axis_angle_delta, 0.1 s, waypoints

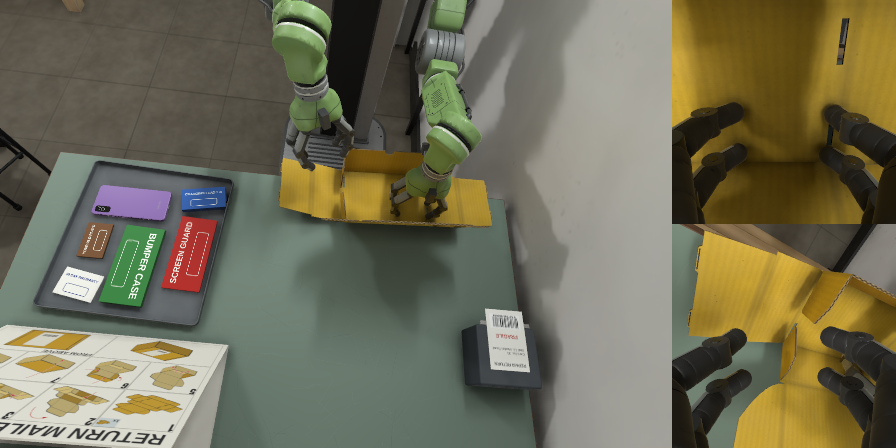R 517 -53 149, 17 21 -96, -49 86 10, 56, tips 19 -36 147, 18 36 146, -18 36 146, -18 -36 146. L 551 172 18, 5 -1 -100, -3 100 -1, 61, tips 18 38 147, 18 -39 147, -18 -38 146, -18 38 146. Base. Camera 976 -60 808, -41 6 -91, -7 99 10

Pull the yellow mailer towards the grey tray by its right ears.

right position: 0.6 1.1 -0.8; rotation: -0.24 0.38 -0.89 5.8; gripper: 5.6; thumb: 0.0 0.0 0.0; index: 0.0 0.0 0.0; middle: 0.0 0.0 0.0; ring: 0.0 0.0 0.0
left position: -0.3 0.1 -1.0; rotation: 0.61 -0.60 -0.52 0.8; gripper: 6.5; thumb: -0.1 0.1 0.0; index: 0.0 -0.3 0.1; middle: 0.0 -0.1 0.0; ring: 0.0 0.0 0.0
base: 0.0 0.0 0.0
